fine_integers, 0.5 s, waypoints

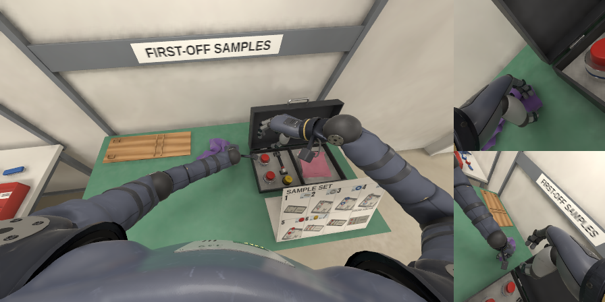R 459 -105 1202, 16 20 -97, 59 76 26, 39, tips 15 20 124, 24 74 125, 6 74 125, -10 40 66, -21 39 60. L 565 8 879, 2 0 -100, -100 -6 -2, 37, tips 15 -21 125, 23 -72 126, 6 -73 125, -10 -41 66, -21 -39 60. Base. Head 6 57. Camera 120 7 1638, 54 5 -84, 10 -100 0
45940,-10461,120183,9815,28699,3761,3915,1503,1987,12419,2361,7410,12499,612,7396,12513,-1015,4021,6583,-2116,3920,5978,56452,826,87900,-22741,21457,-254,3667,1483,-2082,12452,2334,-7236,12576,623,-7262,12529,-993,-4055,6572,-2145,-3943,5967,0,0,0,996,9992

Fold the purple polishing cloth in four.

45933,-10456,120183,9815,28699,3759,3914,1513,1967,12420,2359,7415,12496,609,7402,12509,-1021,4010,6578,-2088,3941,5929,56475,805,86228,-22697,21411,-339,3675,1466,-2088,12454,2330,-7229,12578,625,-7302,12533,-996,-4056,6569,-2123,-3944,5981,1,0,-2,1024,9981
